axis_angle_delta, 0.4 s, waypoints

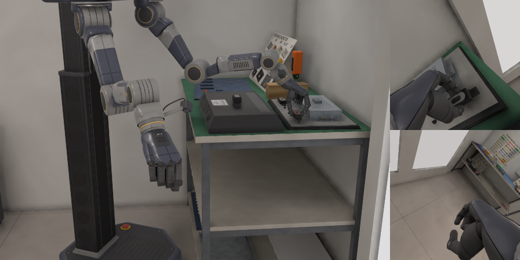R 532 -635 77, 0 0 -100, 73 -69 0, 4, tips 18 33 106, 18 61 108, 7 43 74, -10 40 66, -22 39 60. L 688 253 47, 0 -2 -100, -92 -38 0, 23, tips 15 -27 124, 23 -64 125, 6 -65 125, -10 -43 56, -22 -42 51. Base. Camera 936 -1522 525, -34 89 -30, 93 35 -1

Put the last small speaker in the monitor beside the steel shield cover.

right position: 0.0 0.0 0.0; gripper: 0.5; thumb: 0.0 0.0 0.0; index: 0.0 0.0 0.0; middle: 0.0 0.0 0.0; ring: 0.0 0.0 0.0; little: 0.0 0.0 0.0
left position: 0.0 0.0 -1.0; gripper: 0.8; thumb: 0.3 -2.0 -0.5; index: -0.1 1.1 -0.4; middle: 0.0 0.9 -0.4; ring: 0.0 0.0 0.0; little: 0.1 0.0 0.0
base: 0.0 0.0 0.0
